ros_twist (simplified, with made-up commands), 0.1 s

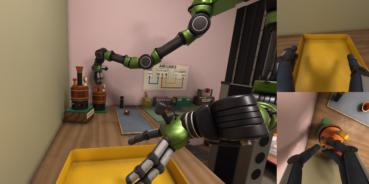R 680 -580 221, -1 1 -100, -46 89 2, 9, tips 0 -16 145, 12 17 147, -12 3 146. L 564 267 150, 81 -12 -58, -16 -99 -3, 126, tips 0 75 145, 12 -74 147, -12 -74 147. Base. Camera 640 551 361, -25 -95 -18, -97 25 6

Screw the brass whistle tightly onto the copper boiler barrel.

right_twist: {linear: {x: -0.009, y: 0.000, z: -0.033}, angular: {x: 0.01, y: -0.01, z: 0.36}}
right_gripper: {position: 0.011}
right_thumb: {thumb_x: 0.000, thumb_y: 0.000, thumb_z: 0.000}
right_index: {index_x: 0.000, index_y: -0.040, index_z: -0.001}
right_middle: {middle_x: 0.000, middle_y: 0.000, middle_z: 0.000}
left_twist: {linear: {x: 0.000, y: 0.000, z: 0.000}, angular: {x: 0.00, y: 0.00, z: 0.00}}
left_gripper: {position: 0.126}
left_thumb: {thumb_x: 0.000, thumb_y: 0.000, thumb_z: 0.000}
left_index: {index_x: 0.000, index_y: 0.000, index_z: 0.000}
left_middle: {middle_x: 0.000, middle_y: 0.000, middle_z: 0.000}
cmd_vel: {linear: {x: 0.000, y: 0.000}, angular: {z: 0.00}}
